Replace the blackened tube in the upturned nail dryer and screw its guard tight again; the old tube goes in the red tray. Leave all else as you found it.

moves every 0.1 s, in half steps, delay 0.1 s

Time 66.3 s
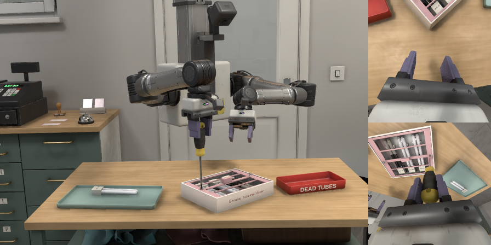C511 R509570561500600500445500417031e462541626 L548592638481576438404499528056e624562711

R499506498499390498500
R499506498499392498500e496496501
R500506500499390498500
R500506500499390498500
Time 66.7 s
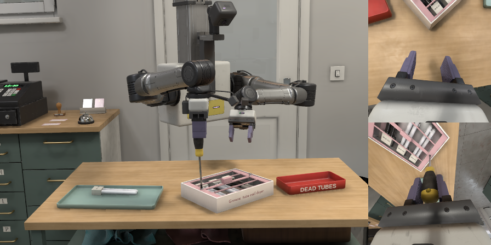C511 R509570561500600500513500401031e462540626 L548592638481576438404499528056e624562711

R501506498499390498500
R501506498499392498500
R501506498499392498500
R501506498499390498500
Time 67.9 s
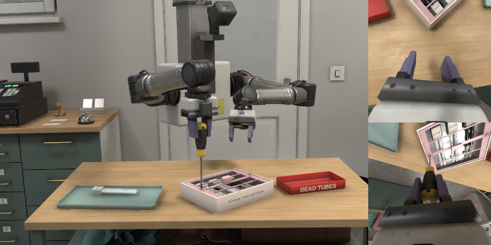C511 R509570560500600500589500545031e464541626 L548592638481576438404499528056e624562711

hold
R500498500
R500492500500506500500
R500490500500544500500
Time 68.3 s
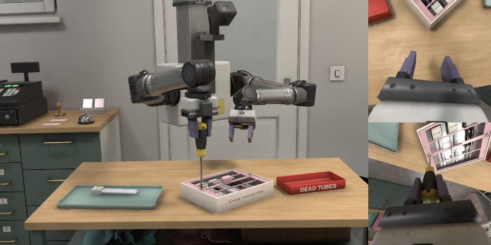C511 R509569560500600500590500544031e464540626 L548593638481576438404499528056e624562711

R500494500500586500500
R499498502500602500500
R499500502500606500500
R499500502500606500500
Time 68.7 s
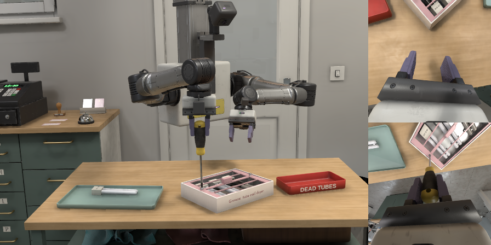C511 R509568560500600500597500475031e464540626 L548592638481576438404499528056e624562711

R499500502500606500500
R498500501500606500500
R500500500500608500500e497496503
R501500502500608500500
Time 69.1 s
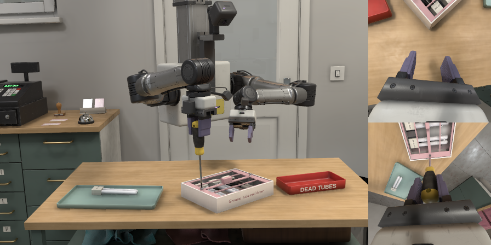C511 R509568561500600500540500408031e463540626 L548592638481576438404499528056e624562711

R502498501500606500500
R501500502500606500500
R502500501500608500500
R501500502500608500500
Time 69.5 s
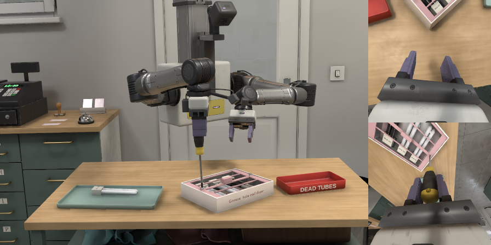C511 R509568561500600500461500408031e463540626 L548592638481576438404499528056e624562711

R502500501500606500500
R502500499500606500500
R502500499500608500500
R502500499500606500500
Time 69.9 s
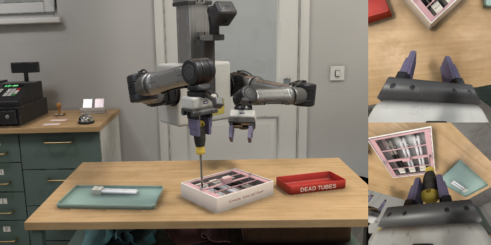C511 R510569561500600500407500464031e463540626 L548592638481576438404499528056e624562711

R502500499500606500500e501492502
R501498498500608500500
R501498498500606500500
R501498498500606500500
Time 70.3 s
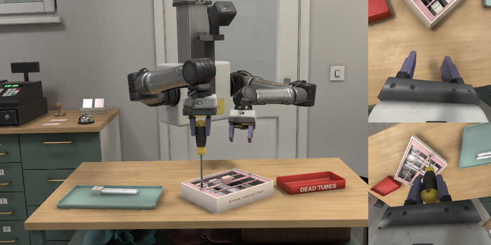C511 R510569561500600500409500542031e463539626 L548592638481576438404499528056e624562711

R501500498500606500500
R499500498500608500500
R499500498500600500500
R500506500500562500500
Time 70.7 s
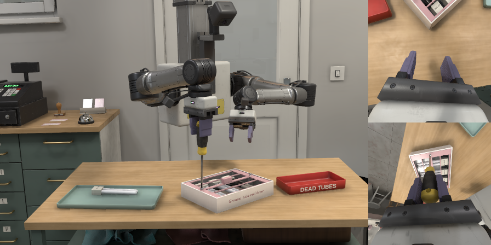C511 R510569560500600500456500590031e464539626 L548592638481576438404499528056e624562711

R502512499500514500500
R500510500502458499500
R501506502500416500500
R501506502500396500500
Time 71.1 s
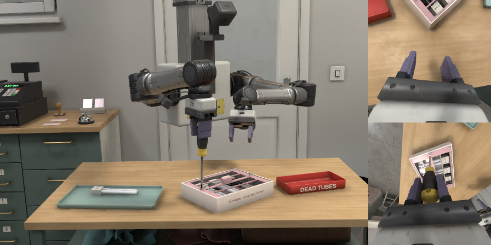C511 R510570560500600500438500578031e464540626 L548592638481576438404499528056e624562711

R499506502500392500500
R499506502500392500500
R499506502499390498500
R499506502499390498500
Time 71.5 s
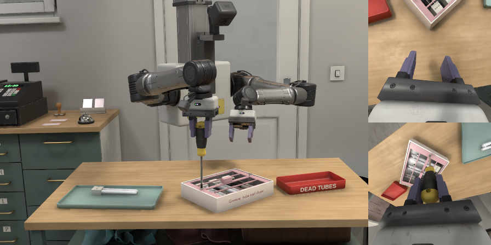C511 R510570561500600501400500510031e463540626 L548592638481576438404499528056e624562711

R498506501500390500500
R498506501500392500500
R498506501499390498500
R498506501499390498500
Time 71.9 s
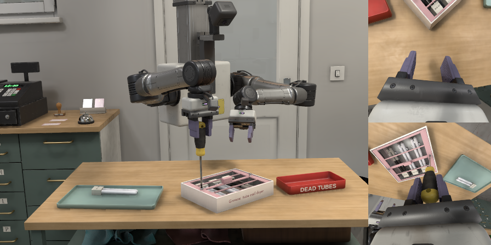C511 R509570561500600501424500435031e463541626 L548592638481576438404499528056e624562711

R498506499499390498500
R498506499499392498500
R499506498499392498500
R499506498499392498500e496496501
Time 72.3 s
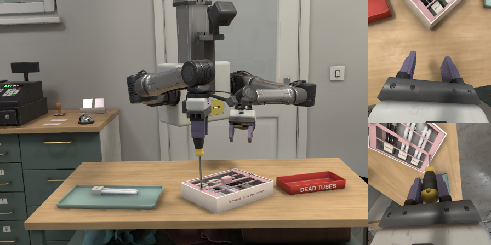C511 R509570561500600501494501400031e463541626 L548592638481576438404499528056e624562711

R499506498499390498500
R499506498499392498500
R501506498499390498500
R502506499499390498500
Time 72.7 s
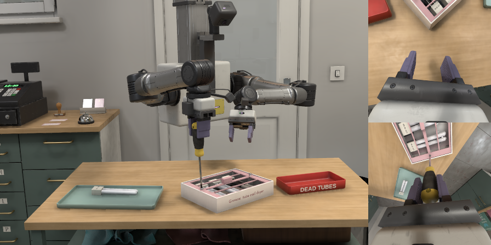C511 R509570560500600500568501427031e463540626 L548592638481576438404499528056e624562711

R502506499499392498500
R502506499499392498500
R502506499500390500500
R504506499500390500500
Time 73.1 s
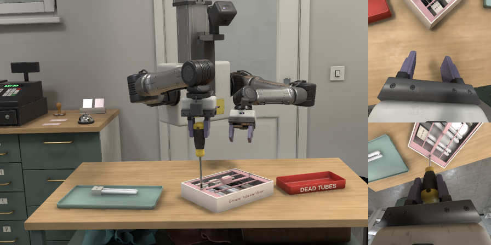C511 R509569560500600500600500499031e463540626 L548592638481576438404499528056e624562711

R502506499500398500500
R502506499499436498500
R500506500499476498500
hold
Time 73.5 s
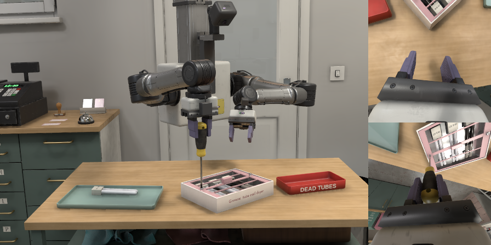C511 R509569560500600500589500545031e464541626 L548592638481576438404499528056e624562711

hold
R500504500500508500500
R500502500500516500500
R500496500
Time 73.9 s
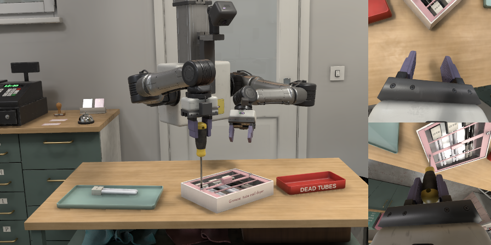C511 R509569560500600500592500540031e464541626 L548592638481576438404499528056e624562711

R500492500500510500500
R500492500500544500500
R498496501500584500500
R498498501500602500500
